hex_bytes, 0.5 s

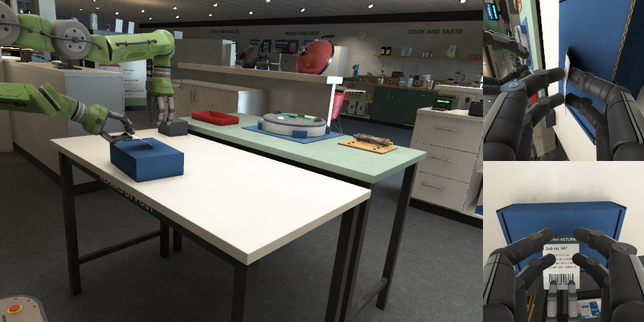R -270 218 1177, -2 100 -2, 63 0 -78, 22, tips 19 -19 146, 18 20 147, -18 19 146, -18 -19 146. L -361 254 1110, 70 44 56, -34 90 -28, 1, tips 19 11 145, 18 -6 145, -18 -6 145, -18 10 145. Base. Camera 389, 2 28 96, 100 -7 0

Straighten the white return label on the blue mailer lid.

7FC7FF7FC800800800D378008008008008008008008008008008008007F765189B859801806FFF8007D17F18008287E780083A7EB8007C57EA800800800
